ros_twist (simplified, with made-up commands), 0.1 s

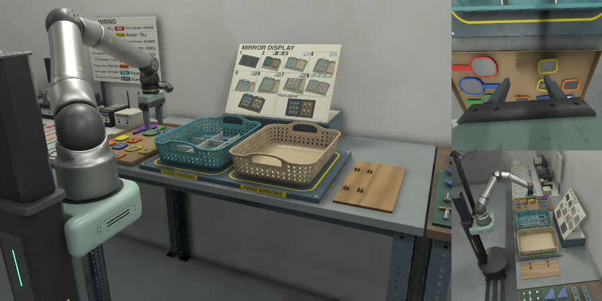R 566 215 80, 0 1 -100, -100 -7 0, 72. Base. Camera -582 -751 479, 82 47 -33, 48 -87 -4

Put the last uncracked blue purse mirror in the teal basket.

twist: {linear: {x: -0.099, y: 0.209, z: -0.063}, angular: {x: -0.01, y: 0.00, z: 0.10}}
gripper: {position: 0.072}
cmd_vel: {linear: {x: 0.000, y: 0.000}, angular: {z: 0.00}}
